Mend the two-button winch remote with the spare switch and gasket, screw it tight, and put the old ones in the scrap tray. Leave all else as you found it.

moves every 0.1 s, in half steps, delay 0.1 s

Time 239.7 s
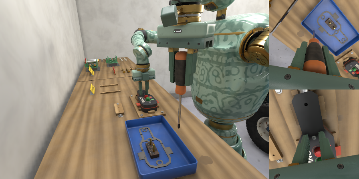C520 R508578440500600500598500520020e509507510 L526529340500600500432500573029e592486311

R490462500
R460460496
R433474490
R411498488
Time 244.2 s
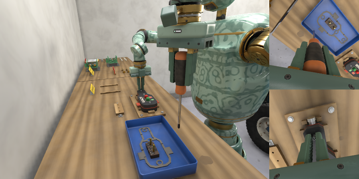C520 R505578456500600500598500521008e513509526 L526529340500600500432500573029e592486311

hold
R502500500500500500504
hold
hold
hold
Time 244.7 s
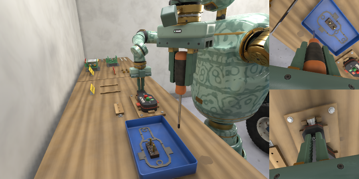C520 R505579456500600500598500521008e513509526 L526529340500600500432500573029e592486311

R502498500500500500510
hold
hold
hold
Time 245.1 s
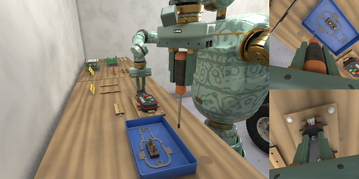C520 R505578456500600500598500521018e513509526 L526529340500600500432500573029e592486311

R500492502
R500474502
R501456515
R502448541
R502452570 L501498506500498500500
